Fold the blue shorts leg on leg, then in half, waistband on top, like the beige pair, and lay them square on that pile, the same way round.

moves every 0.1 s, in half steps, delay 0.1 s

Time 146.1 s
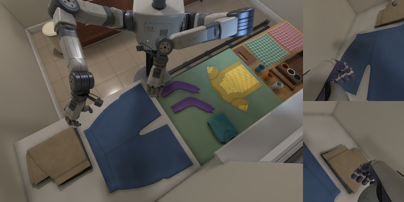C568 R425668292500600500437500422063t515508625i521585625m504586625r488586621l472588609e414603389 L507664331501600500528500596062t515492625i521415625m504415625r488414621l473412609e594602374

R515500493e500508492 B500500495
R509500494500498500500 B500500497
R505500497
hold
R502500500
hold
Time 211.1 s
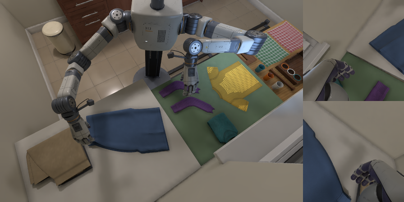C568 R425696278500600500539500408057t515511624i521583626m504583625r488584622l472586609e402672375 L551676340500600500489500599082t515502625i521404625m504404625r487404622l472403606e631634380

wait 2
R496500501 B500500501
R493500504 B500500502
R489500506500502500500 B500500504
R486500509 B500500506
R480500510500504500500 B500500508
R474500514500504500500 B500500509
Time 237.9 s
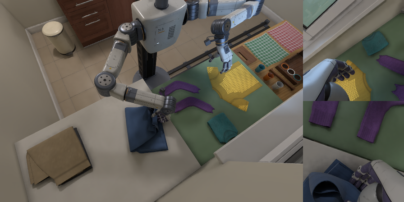C568 R515717308437576485574565517038t514521625i521573625m504573626r487574622l472576609e450653329 L604676375500600500439500580082t515502625i521404625m504404625r487404622l472403606e651634451

R511482502503500485500
R509476502504500479500t500493500i500507500m500507500r500507500l500507500
R509470502505500476500t500495500m500504500
R502466502506500472500t500493500i500506500m500506500r500506500l500506500
R498462498507500468500
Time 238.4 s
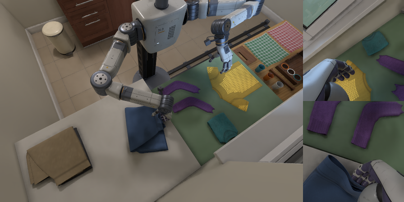C568 R517713309447584487582554519054t515513625i521581625m504582626r487582622l472584609e446653330 L604676375500600500439500580082t515502625i521404625m504404625r487404622l472403606e651634451

R489462498509500463500t500494500i500506500m500506500r500506500l501502500
R483462496510500461500l501501500
R476464495512500461500t500495500i500505500m500505500r500505500l500505499
R472464494512500459500
R470468492510500459500t500495500i500504500m500505500r500504500l499505498
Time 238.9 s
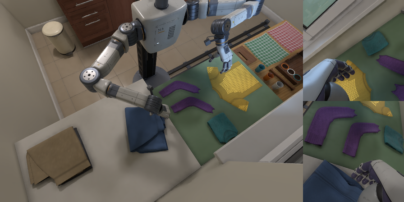C568 R516705308473596494594527522069t515505625i521589625m504589626r487590622l473590609e433654336 L604676375500600500439500580082t515502625i521404625m504404625r487404622l472403606e651634451

R468474493508500461500i500503500
R470480492509500465500t500495500i500505500m500505500r500505499l500506498
R472484492508502470500
R478490494506502478500
Rr500501500
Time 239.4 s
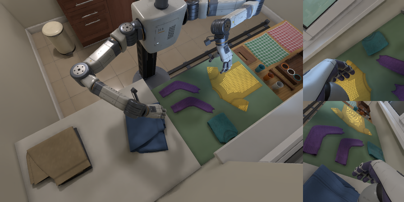C568 R510699307503600501597497523082t515498625i521595625m504595626r487596621l473596607e419657344 L604676375500600500439500580082t515502625i521404625m504404625r487404622l472403606e651634451

R498500500501500496500
hold
hold
hold
R487500497500502500500
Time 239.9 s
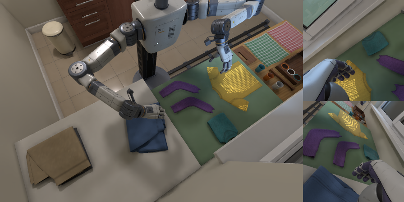C568 R509698307509600502597491522083t515498625i521596625m504596626r487597621l473597606e417657346 L604676375500600500439500580082t515502625i521404625m504404625r487404622l472403606e651634451

R476500493502504498500t500505501i500497501m500499500r500499500l500499500
R469500490501508496500t500499500i499500500m500501500
R467500489501508494500t500503500i500498500m500499499
R465502487501510494500t500497499i500502499m500501499
R462502486501510494500t500505500i500498500m500498500r500499500l500500501
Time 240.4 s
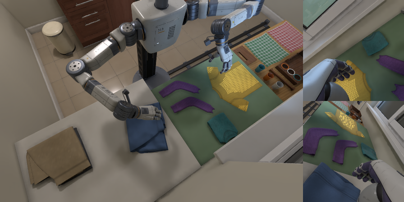C568 R503698305512599502598488518080t515500625i521594626m504596625r488596621l473596606e414657349 L604676375500600500439500580082t515502625i521404625m504404625r487404622l472403606e651634451

R460502484502512491500t500498500i500501500
R458500484502512491500t500505500i500497500m500497500r500499500l500499501
R455502483502514491500t500499500i500499500m500499500r500499500
R454502483500514492500t500498500i500501500r500499500
R451504482500514490500t500498499i500501500r500499500
